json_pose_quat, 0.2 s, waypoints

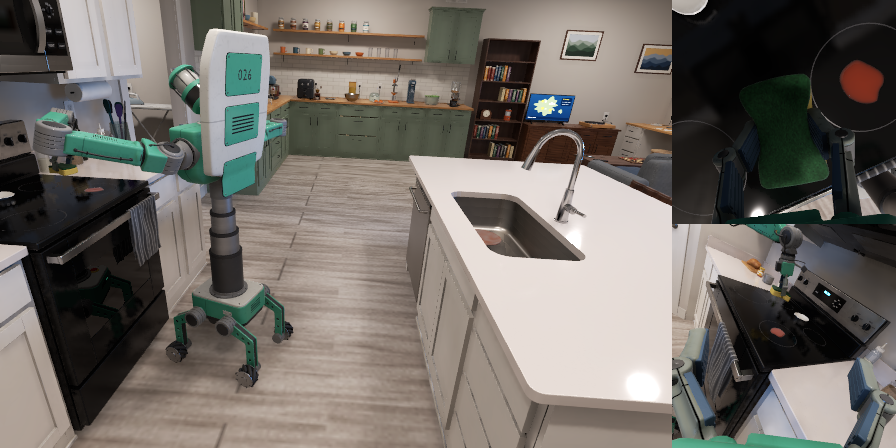R 358 -215 238, 28 96 -7, 93 -25 26, 116. L 536 359 153, 31 0 -95, 0 -100 0, 42. Base. Camera -1109 1461 624, 31 -87 -39, -93 -36 4
{"right": {"position": [0.358, -0.215, 0.238], "rotation": [0.336, -0.523, -0.512, -0.593], "gripper": 0.116}, "left": {"position": [0.536, 0.359, 0.153], "rotation": [0.001, 0.988, 0.000, 0.155], "gripper": 0.042}, "base": [0.000, 0.000, 0.000]}

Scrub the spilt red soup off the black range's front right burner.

{"right": {"position": [0.357, -0.215, 0.238], "rotation": [0.335, -0.523, -0.512, -0.594]}, "left": {"position": [0.535, 0.359, 0.153], "rotation": [0.000, 0.988, 0.000, 0.156], "gripper": 0.041}, "base": [0.007, 0.001, 0.018]}
